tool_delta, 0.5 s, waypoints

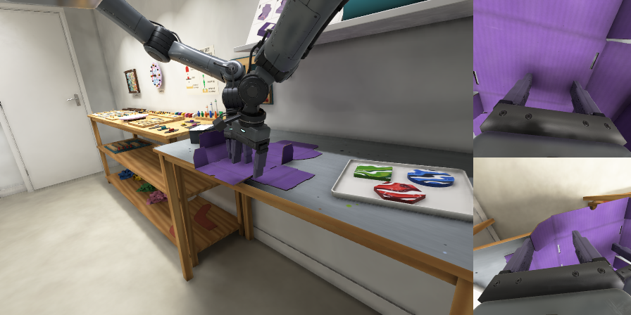R 6 228 623, -16 97 19, -62 -25 74, 77. L -14 268 821, 0 100 0, -65 0 76, 76. Base. Camera 1083, -3 31 95, 100 9 0

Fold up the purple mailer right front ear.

R501561485469500499499 L502500510500500500499 B500500500
